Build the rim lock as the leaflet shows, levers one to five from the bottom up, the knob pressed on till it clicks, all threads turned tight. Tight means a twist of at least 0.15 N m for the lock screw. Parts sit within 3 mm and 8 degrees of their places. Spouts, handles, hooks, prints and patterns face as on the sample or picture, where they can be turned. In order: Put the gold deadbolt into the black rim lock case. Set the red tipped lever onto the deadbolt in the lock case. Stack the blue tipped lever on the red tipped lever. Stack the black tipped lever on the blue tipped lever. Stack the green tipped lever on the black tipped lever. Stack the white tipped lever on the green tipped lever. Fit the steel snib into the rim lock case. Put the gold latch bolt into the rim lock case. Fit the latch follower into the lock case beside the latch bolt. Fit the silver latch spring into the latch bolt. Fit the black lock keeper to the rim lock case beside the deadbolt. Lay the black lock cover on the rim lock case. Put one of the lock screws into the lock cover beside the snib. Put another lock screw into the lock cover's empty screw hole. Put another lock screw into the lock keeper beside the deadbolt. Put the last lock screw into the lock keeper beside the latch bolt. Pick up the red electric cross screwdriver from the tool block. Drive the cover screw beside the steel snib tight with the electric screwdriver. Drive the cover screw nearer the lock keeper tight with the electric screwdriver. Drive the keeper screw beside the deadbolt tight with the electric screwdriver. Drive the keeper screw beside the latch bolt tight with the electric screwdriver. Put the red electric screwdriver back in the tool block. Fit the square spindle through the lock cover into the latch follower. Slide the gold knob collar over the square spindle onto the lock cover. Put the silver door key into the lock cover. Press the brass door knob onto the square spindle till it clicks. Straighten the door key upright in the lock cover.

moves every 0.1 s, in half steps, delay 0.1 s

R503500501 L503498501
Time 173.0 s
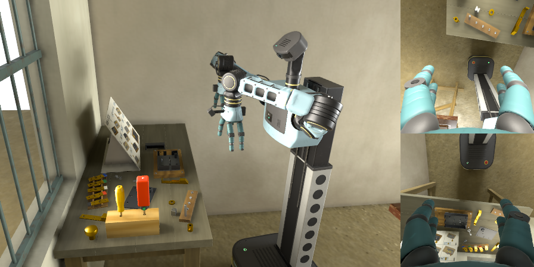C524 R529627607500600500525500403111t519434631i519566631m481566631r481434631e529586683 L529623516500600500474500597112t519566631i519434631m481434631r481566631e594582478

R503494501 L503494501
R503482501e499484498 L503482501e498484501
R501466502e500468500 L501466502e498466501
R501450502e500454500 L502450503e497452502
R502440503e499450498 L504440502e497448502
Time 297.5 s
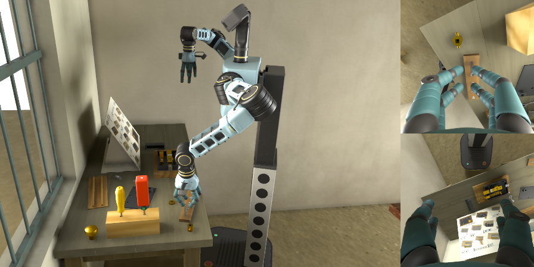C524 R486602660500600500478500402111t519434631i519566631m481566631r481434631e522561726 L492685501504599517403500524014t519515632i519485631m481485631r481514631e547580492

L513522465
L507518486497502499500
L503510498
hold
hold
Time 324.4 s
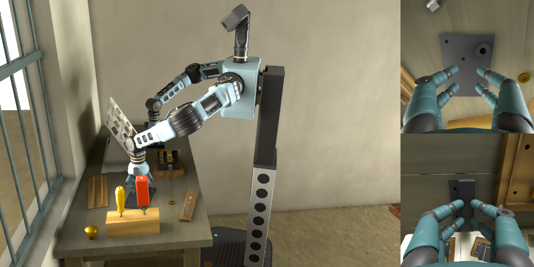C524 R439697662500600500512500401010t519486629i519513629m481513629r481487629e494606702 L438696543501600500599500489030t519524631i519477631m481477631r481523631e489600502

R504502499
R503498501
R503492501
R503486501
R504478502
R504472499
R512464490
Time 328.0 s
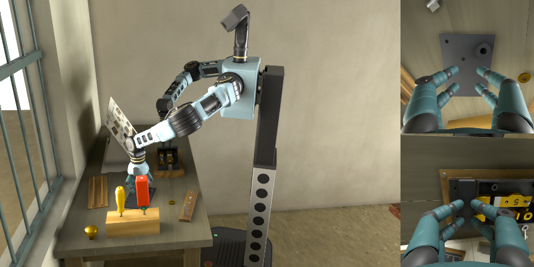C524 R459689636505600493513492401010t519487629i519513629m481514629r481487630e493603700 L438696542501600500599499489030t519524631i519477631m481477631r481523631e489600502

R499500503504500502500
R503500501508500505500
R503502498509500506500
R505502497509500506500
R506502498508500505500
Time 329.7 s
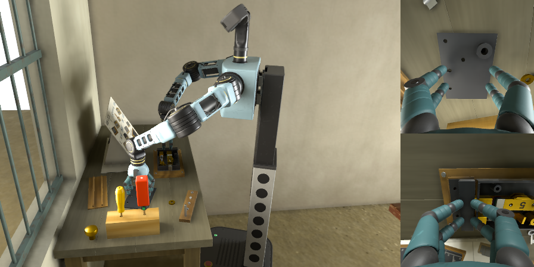C524 R459690636499600501513501401016t519483630i519515630m481515630r481484630e491602697 L438699542500600500599500489090t519554631i519448632m481448632r481552632e488601503

Rt500495501i500507501m500507501r500493501
Rr500498500
R503498501i500501500
R503492501
R503484501
R504466502
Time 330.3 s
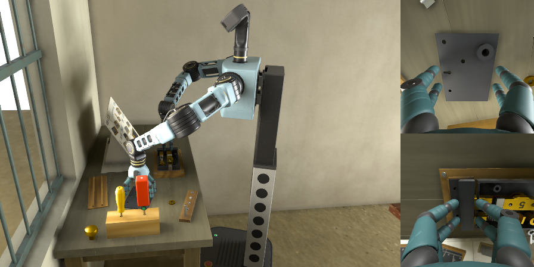C524 R459690636499600501513501401028t519478631i519522631m481522631r481478631e491602697 L438700543500600500599500489098t519558631i519443631m481443631r481557631e487602503

R502454506e499472510
R498454530e507466529
R494466561 Le495496503
R492484586
R490496595
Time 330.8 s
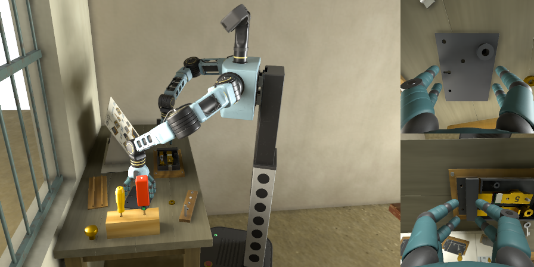C524 R458682642499600501513501401028t519478631i519522631m481522631r481478631e494595704 L438700542500600500599500489098t519558631i519443631m481443631r481557631e487601504

R492504586
R492504572
R495504551
R497502533
hold
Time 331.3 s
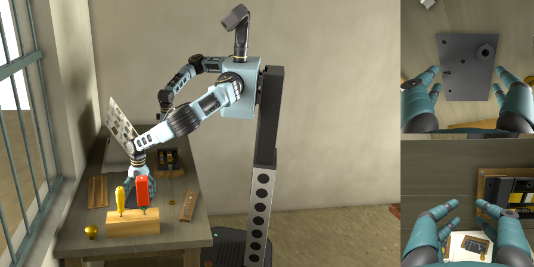C524 R456682658499600501513501401028t519478631i519522631m481522631r481478631e499595713 L438700543500600500599500489098t519558631i519443631m481443631r481557631e487601504

hold
R502500503
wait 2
L503500501
L503508501
L503516501
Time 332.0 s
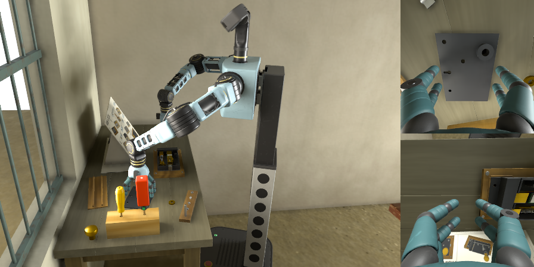C524 R456682660499600501513501401028t519478631i519522631m481522631r481478631e500595713 L438700543500600500599500489098t519558631i519443631m481443631r481557631e487601504

L503522501
L504522502
L503514501
hold
L503504501
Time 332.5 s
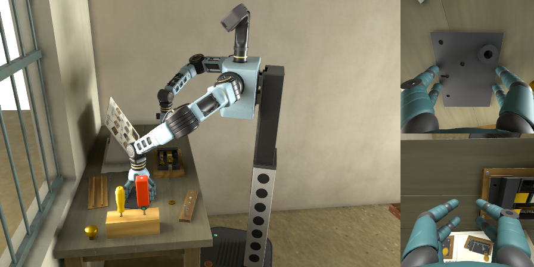C524 R456682660499600501513501401028t519478631i519522631m481522631r481478631e500595713 L438704543500600500599500489099t519558631i519442631m481442631r481558631e486603505

L501504502500500500500
Li500506500m500506500
hold
Li500506500m500506500
Li500507501m500507501
R503498501 Li500508501m500508501
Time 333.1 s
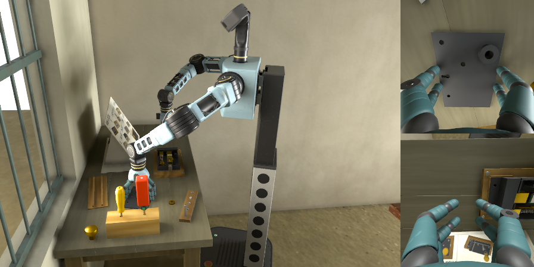C524 R456683660499600501513501401028t519478631i519522631m481522631r481478631e500595713 L437704543500600500599500489098t519559631i519445630m481445630r481559631e486603505

hold
Li500507501m500507501
Li500507501m500507501
hold
Li500506500
Li500506500m500506500
Li500501500
Lt500495501i500508501m500507501r500492502
Lt500492502i500511501m500510501r500488503
Li500512501m500511501
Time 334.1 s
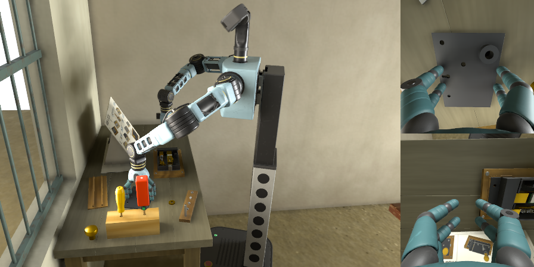C524 R456682660499600501513501401028t519478631i519522631m481522631r481478631e500595713 L437704543500600500599500489091t519558631i519451631m481451631r481558631e486603505

Lt500492502i500513501m500513501r500487502
Lt500492502i500515501m500514501r500487502
Lt500492501i500515500m500515500r500487501
Lt500493501i500516500m500515500r500488502
Lt500492501i500517500m500517500r500486502
Lt500491501i500519500m500518500r500484502
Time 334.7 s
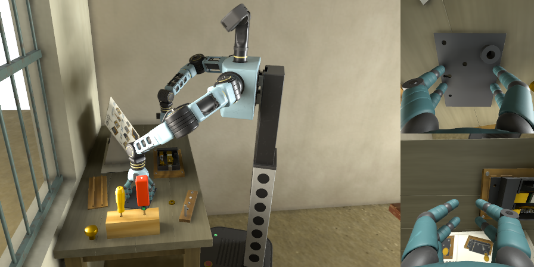C524 R456682660499600501513501401028t519478631i519522631m481522631r481478631e500595713 L437704543500600500599500489084t519553632i519453631m481453631r481553632e486603505

Lt500490501i500520499m500520499r500483501
Lt500489501i500521499m500521499r500481501
Lt500488501i500523498m500522498r500479501
Lt500487501i500524498m500524498r500477501
Lt500485501i500526498m500525498r500476501
Li500527498m500526498r500474501
Lt500483501i500528497m500528497r500472501
Lt500482502i500530497m500529497r500471501
Lt500481501i500531496m500531496r500469500
Lt500480501i500533496m500532496r500467500
Lt500479501i500534495m500534495r500466499
Lt500478501i500535495m500535495r500464499
Lt500477501i500537494m500536494r500463499
R499500498 Lt500476500i500538493m500538493r500461498
Lt500475501i500539493m500539493r500460498
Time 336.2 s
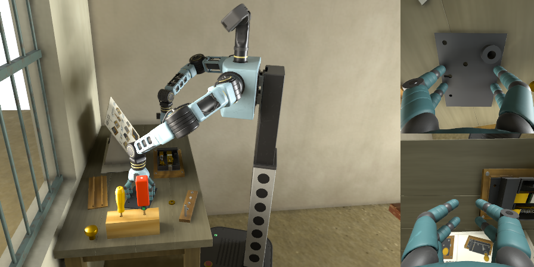C524 R456682660499600501513501401028t519478631i519522631m481522631r481478631e500595713 L437704543500600500599500489084t519554632i519454631m481454631r481554632e486603505

hold
hold
L504500499
L504496499
L503490498
L502482499
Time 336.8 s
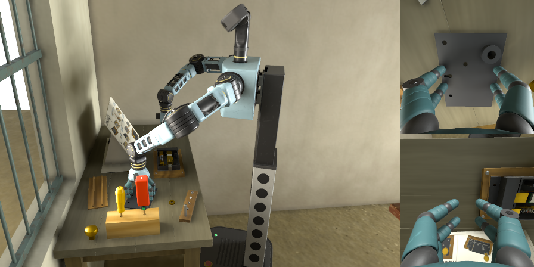C524 R455683659499600501513501401028t519478631i519522631m481522631r481478631e499595713 L438704543500600500599500489084t519554632i519454631m481454631r481554632e486603505

L501470502
L503460505500496500500
L508456516500480500500
R504500502 L512458526500462500500
L515462538500444500500
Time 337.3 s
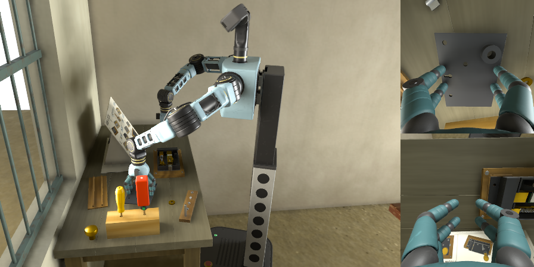C524 R455682659499600501513501401028t519478631i519522631m481522631r481478631e500595713 L438696544500600500600500499084t519554632i519454631m481454631r481554632e488600503

L519466547500432500500
L521468551500424500500
L522468552500422500500
L522468552500422500500
L522468552500424500500e483498514
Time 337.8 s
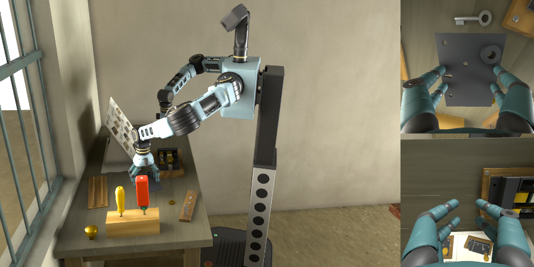C524 R455683659499600501513501401028t519478631i519522631m481522631r481478631e499595713 L442690555500600500584500554084t519554632i519454631m481454631r481554632e487600503

L521472551500424500500e481496515
L521474553500422500500
L522478555502422499500
L523482557502422499500
L524488556500424500500
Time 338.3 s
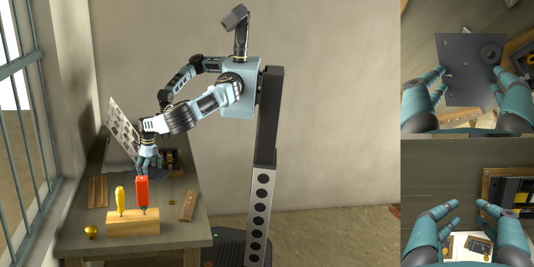C524 R455683659499600501513501401028t519478631i519522631m481522631r481478631e499595713 L446685567500600500539500592084t519554632i519454631m481454631r481554632e483600507

L524492556500424500500
L524492559501424502500
L524492559501424502500
L524492559502424499500e474514534
L525492557502424499500e474510534
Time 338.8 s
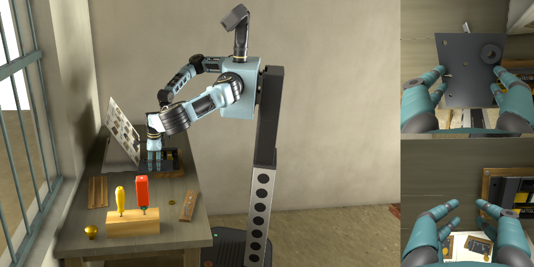C524 R455683659499600501513501401028t519478631i519522631m481522631r481478631e499595713 L451684579500600500480500598084t519554632i519454631m481454631r481554632e478604513

L524492559502422499500
L524492559501422502500
L524492556500422500500
L524492556500424500500
L524494556500424500500
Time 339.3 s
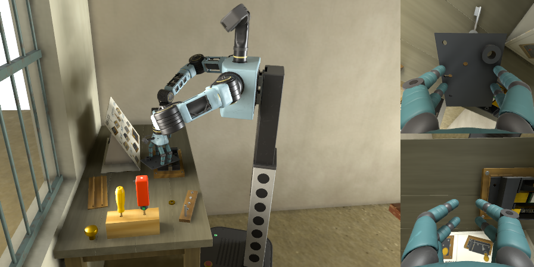C524 R455683659499600501513501401028t519478631i519522631m481522631r481478631e499595713 L456683592500600500427500569084t519554632i519454631m481454631r481554632e473607521

L524492559501424502500
L524492559501422502500
L524492559503422501500
L523494554502426499500
L521496551502432499500e488518544
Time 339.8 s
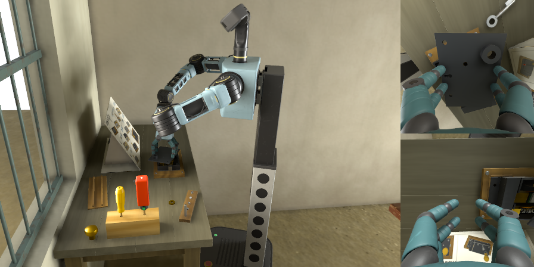C524 R455683660499600501513501401028t519478631i519522631m481522631r481478631e499595713 L460683605500600500401500515084t519554632i519454631m481454631r481554632e470613530

L518506538500446500500e492518539
L513518527501464502500e495516529
L509522513501480502500
L505518504
L503510501
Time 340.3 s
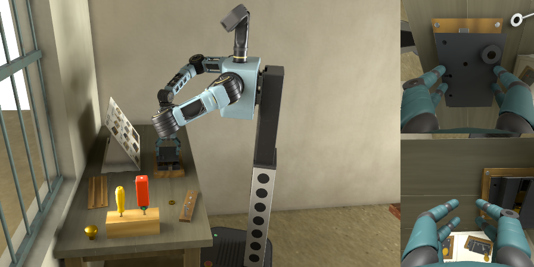C524 R455683660499600501513501401028t519478631i519522631m481522631r481478631e500595713 L463686611499600500401499487084t519554632i519454631m481454631r481554632e469617536

L502502499
hold
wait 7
L502496499498498501500
hold
L503496498
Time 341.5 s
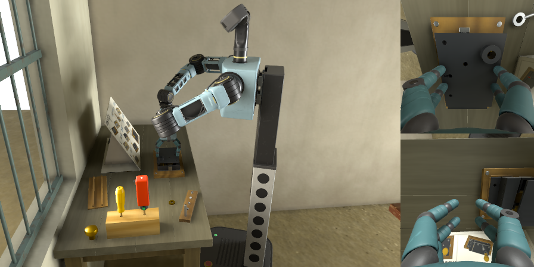C524 R455683660499600501513501401028t519478631i519522631m481522631r481478631e500595713 L463687611499600500401499487084t519554632i519454631m481454631r481554632e469617536

L503496498500500500500
hold
hold
hold
L504502499502500499500
L507506500
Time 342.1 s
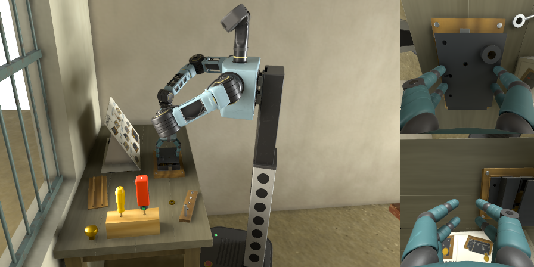C524 R455683660499600501513501401028t519478631i519522631m481522631r481478631e500595713 L463687611499600500401499487084t519554632i519454631m481454631r481554632e469617536

L509510499
L507512500
hold
L503502501
hold
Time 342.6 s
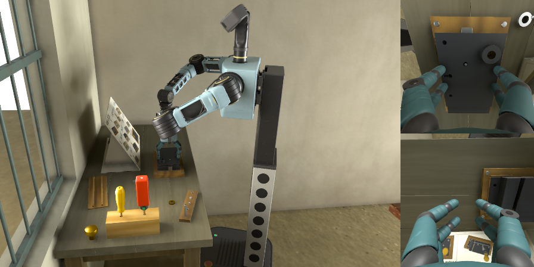C524 R455683660499600501513501401028t519478631i519522631m481522631r481478631e500595713 L464690611500600501401500487084t519554632i519454631m481454631r481554632e470618536

hold
hold
L502500499
L500502500
hold
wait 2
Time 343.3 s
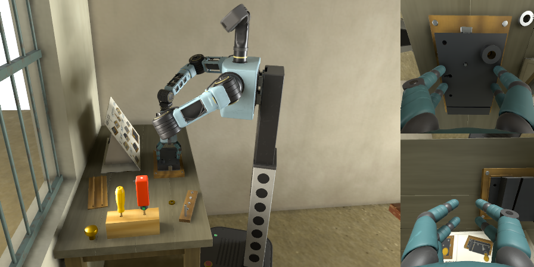C524 R456683660499600501513501401028t519478631i519522631m481522631r481478631e500595713 L463691611500600500401500487084t519554632i519454631m481454631r481554632e470618536

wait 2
L503500501t500477501i500536495m500535495r500464499
Lt500487501i500519500m500518500r500478501
Lt500497500i500498501m500498501r500495500
Lt500501500i500491500m500491500r500501499
Lt500502499i500490499m500490499r500502499
Lt500503499i500490499m500490499r500503499
L502498499i500493499m500493499
L502488499i500498500m500498500r500502500
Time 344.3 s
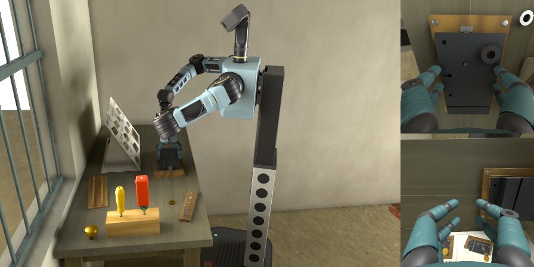C524 R456683660499600501513501401028t519478631i519522631m481522631r481478631e500595713 L463691611500600501401500487095t519555631i519444631m481444631r481555631e470618536

L502472499i500501500m500501500
L502456499i500502500m500502500r500500501
L502450499i500502500m500502500r500499500
L502458499t500499500
L503472501
